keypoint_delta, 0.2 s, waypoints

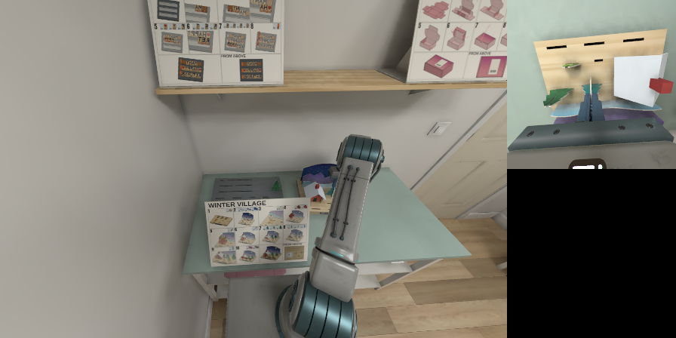R 448 700 619, 0 100 0, -100 0 3, 2. Base. Head -3 43. Camera 811, 0 68 73, 100 0 0

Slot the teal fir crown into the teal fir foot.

R500506500496501500505501500 B500500500
